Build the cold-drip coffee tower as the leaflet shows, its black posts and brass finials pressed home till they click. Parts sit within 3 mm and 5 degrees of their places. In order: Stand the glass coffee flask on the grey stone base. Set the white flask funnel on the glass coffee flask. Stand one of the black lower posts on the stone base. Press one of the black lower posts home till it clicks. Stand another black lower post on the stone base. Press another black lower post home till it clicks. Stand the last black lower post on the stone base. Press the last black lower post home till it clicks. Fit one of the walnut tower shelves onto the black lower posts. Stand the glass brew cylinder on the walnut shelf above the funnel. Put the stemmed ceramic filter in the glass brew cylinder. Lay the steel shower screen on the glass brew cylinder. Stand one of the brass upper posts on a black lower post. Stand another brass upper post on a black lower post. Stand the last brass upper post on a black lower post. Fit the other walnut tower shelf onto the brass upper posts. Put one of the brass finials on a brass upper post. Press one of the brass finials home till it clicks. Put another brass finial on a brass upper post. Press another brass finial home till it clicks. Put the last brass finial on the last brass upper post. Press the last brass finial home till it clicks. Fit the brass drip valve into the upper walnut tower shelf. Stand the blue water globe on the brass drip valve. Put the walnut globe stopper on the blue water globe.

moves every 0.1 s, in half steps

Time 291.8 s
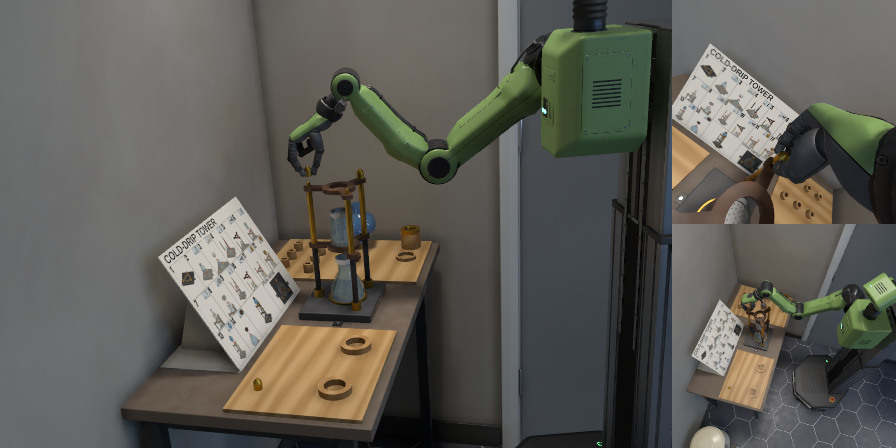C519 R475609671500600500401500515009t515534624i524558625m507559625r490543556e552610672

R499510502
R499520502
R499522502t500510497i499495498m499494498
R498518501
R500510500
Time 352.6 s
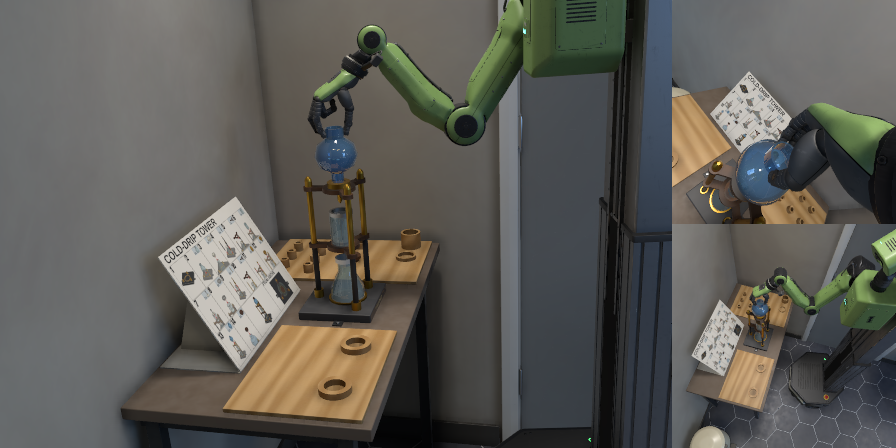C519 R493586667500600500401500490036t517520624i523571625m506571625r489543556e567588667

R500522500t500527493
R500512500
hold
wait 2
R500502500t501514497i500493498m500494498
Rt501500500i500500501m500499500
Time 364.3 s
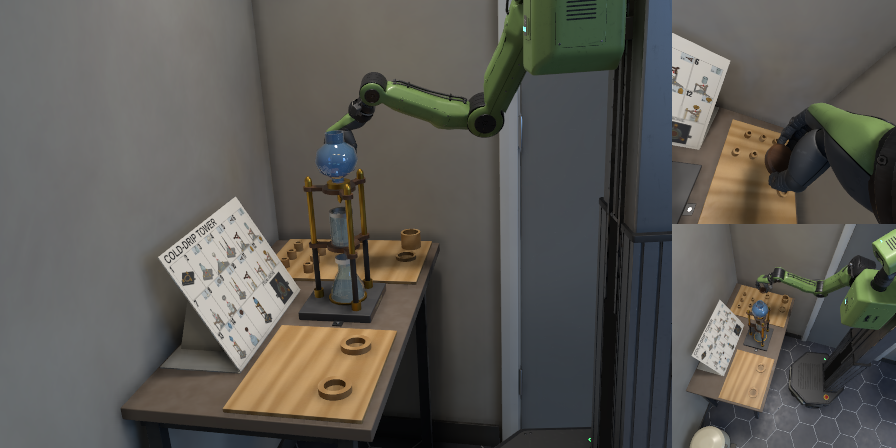C519 R495617718500600500418500557041t515518624i524573625m506574625r490542556e586590702

R500480500e504470499
hold
hold
hold
hold
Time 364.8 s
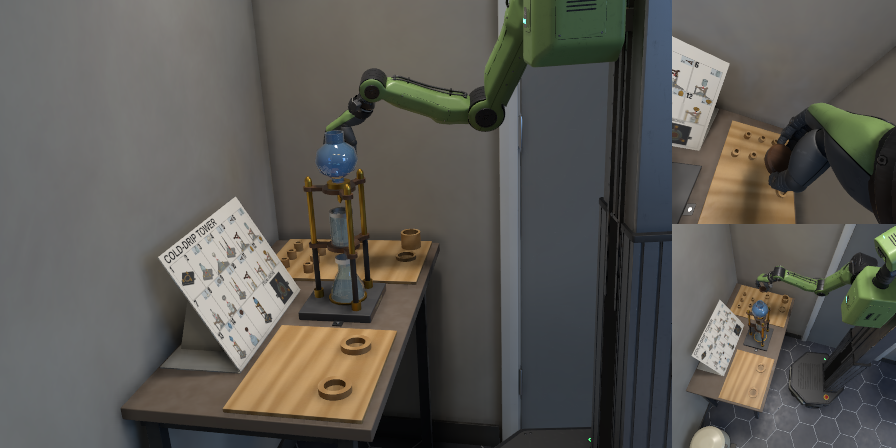C519 R495616718500600500418500557041t515518624i524573625m506574625r490542556e587587702

R500482485502494499500
R501464471503488497500
R499448458503484497500
R498436446503480497500
R498428437502476499500
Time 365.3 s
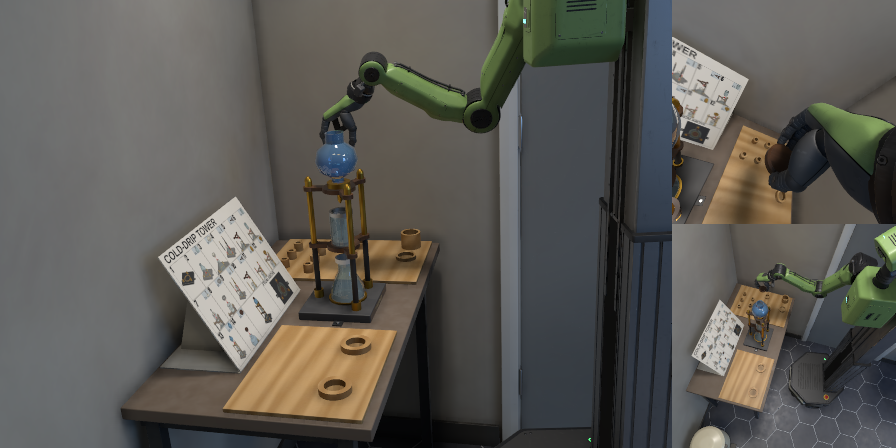C519 R495603708502600502410501545041t515518624i524573625m506574625r490542556e583587698

R498424431502474501500
R496422429500474500500
R497422427499472498500
R495426424499470498500
R493430424500468500500
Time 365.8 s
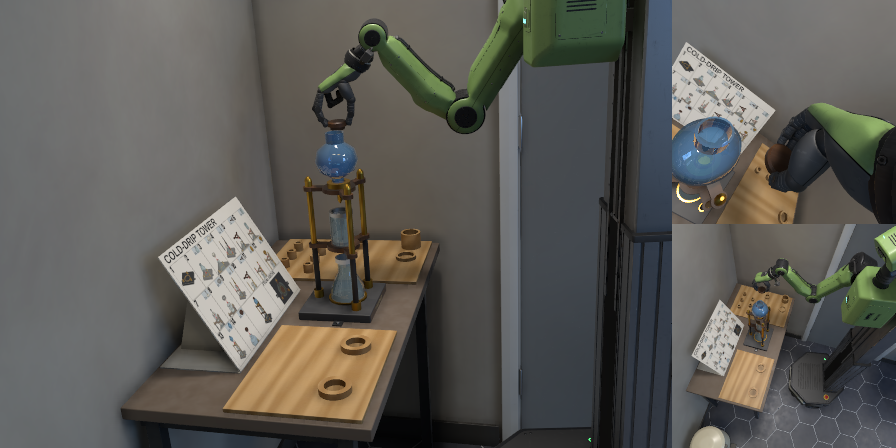C519 R494582689501600503402500519041t515518624i524573625m506574625r490542556e572584686

R493440424500466500500
R495456424498468499500
R496478429496472499500
R498498437496478501500
R498508452496484501500
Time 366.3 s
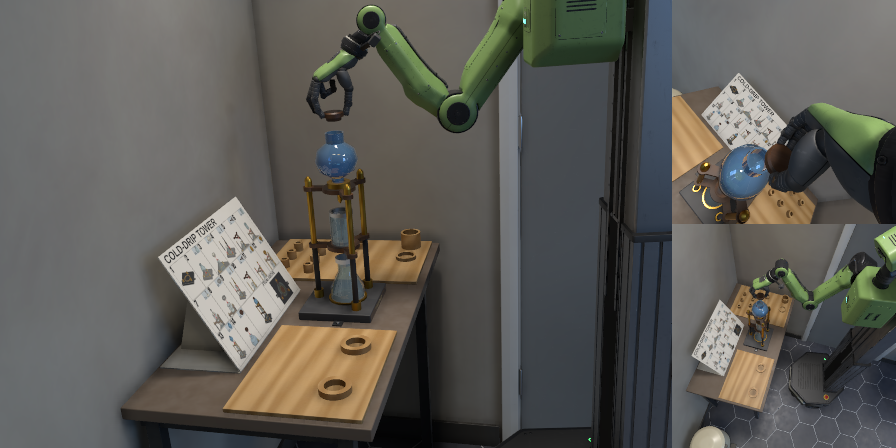C519 R493575670500600502400500493041t515518624i524573625m506574625r490542556e564581671

R499512467496490499500
R500508484
R500502494
hold
hold
R501510498499500502500
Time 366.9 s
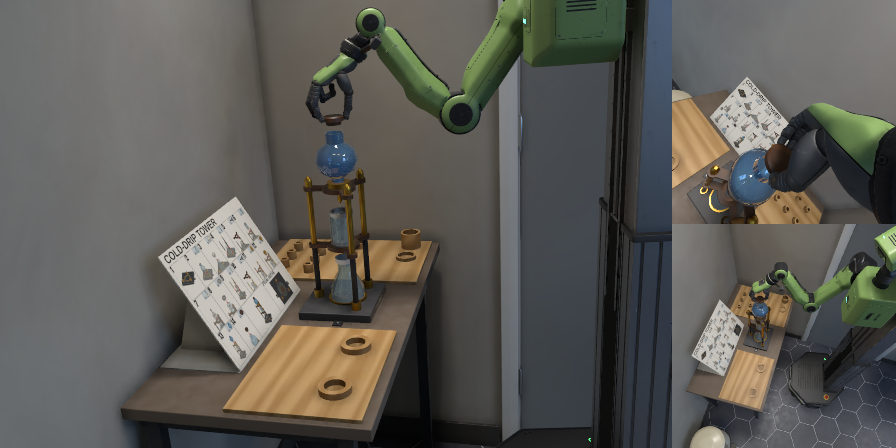C519 R493576667501600500401501490041t515518624i524573625m506574625r490542556e565581668

R499520496
R499524498
R500520500
R502520501
R500516500
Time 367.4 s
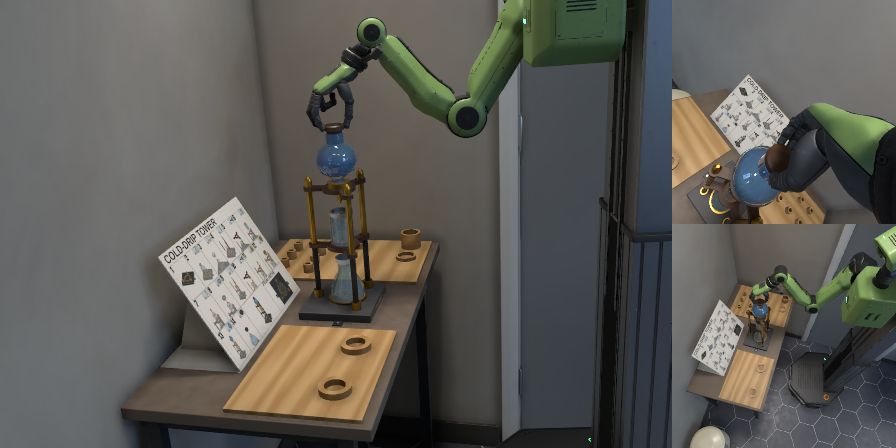C519 R493582667500600500401500490041t515518624i524573625m506574625r490542556e569583667

R500508500
hold
hold
Rt501512498i499495499m500494498r500501500
Rt500504500i500498500m500498500
Rt500499500i500501500m500501500r500499500
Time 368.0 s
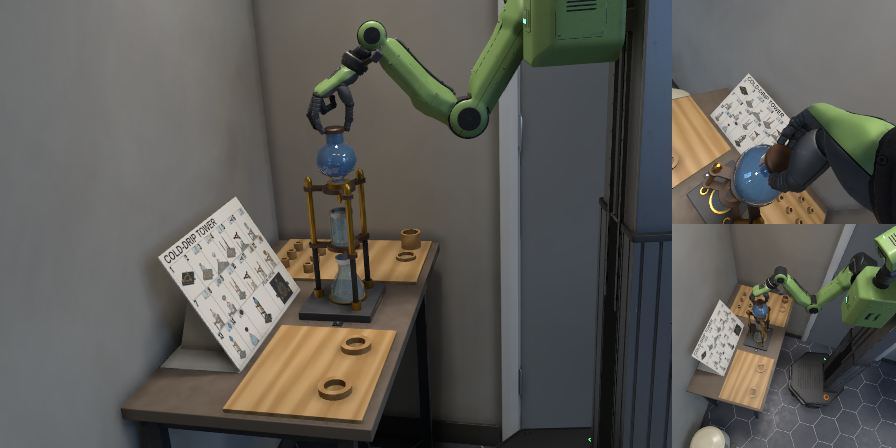C519 R493583667500600500401500490043t515517625i524574625m506575625r490543556e569584667

R500498500t500498500i500502500m500502500r500499500
R500482500t500497500i500503500m500503500
R499464504t500496500i500504500m500504500
R499460520500510500500t500493500i500509500m500509500r500499504
R500468539498520499500r500499505
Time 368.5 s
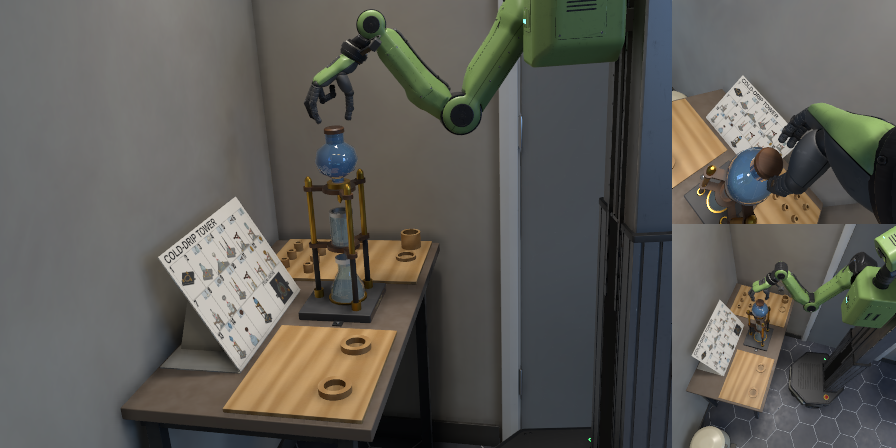C519 R492576670500600500400500495057t515510625i524582625m507583625r490541558e566581669

R502482561498528499500r500500507
R507498574501532498500i500502500r500499506
R510506577502534499500
R513510574502532501500
R512512563502528501500r500500501
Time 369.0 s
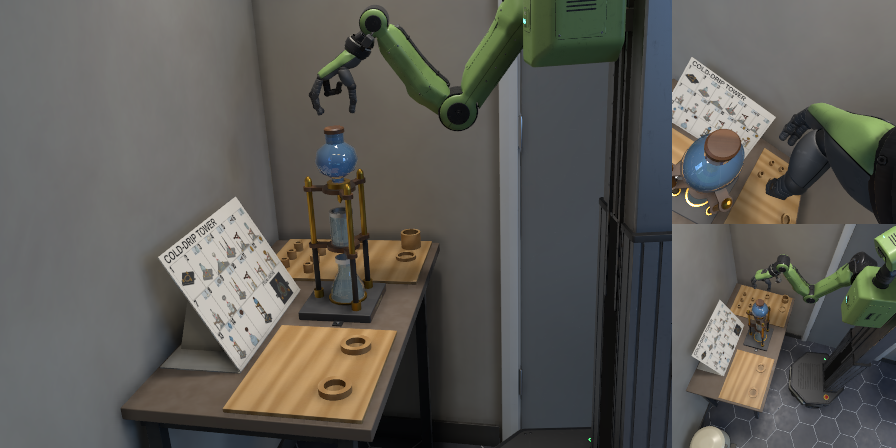C519 R495576689500600500403500525062t515508625i524585625m507585625r490540565e567582684

R511512553500524500500
R506508539500518500500
R505506526500512500500
R503504513500506500500
R501500504
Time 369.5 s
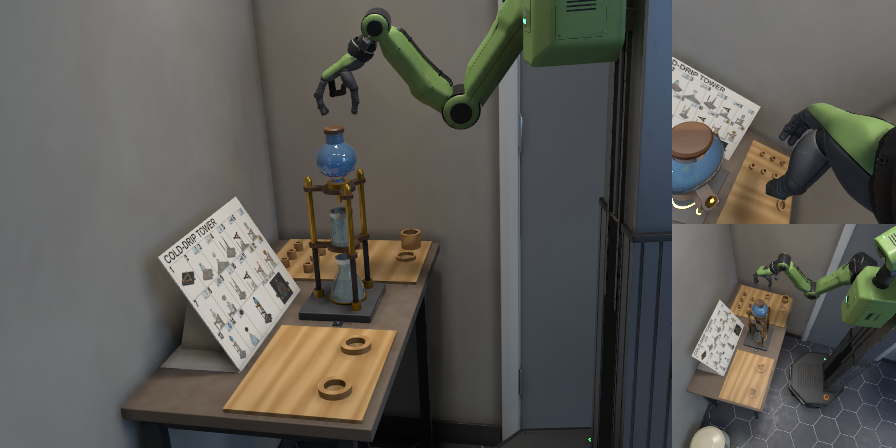C519 R496578696500600500407500537062t515508624i524585625m507585625r490540566e570582691

hold
hold
hold
hold
hold
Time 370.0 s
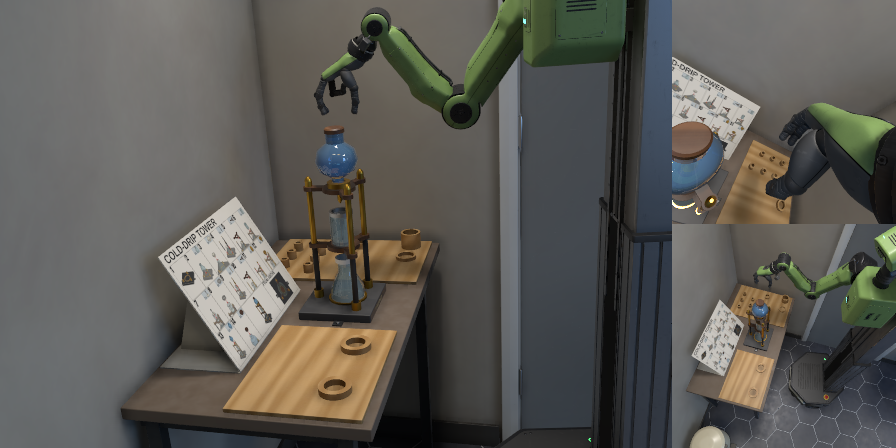C519 R496578696500600500407500537062t515508624i524585625m507585625r490540566e570582692

hold
hold
hold
hold
hold
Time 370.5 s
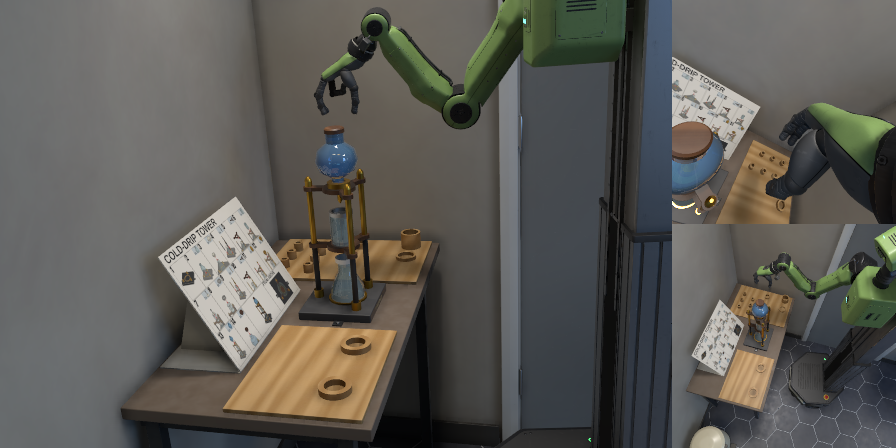C519 R496578696500600500407500537062t515508624i524585625m507585625r490540566e570582692

done
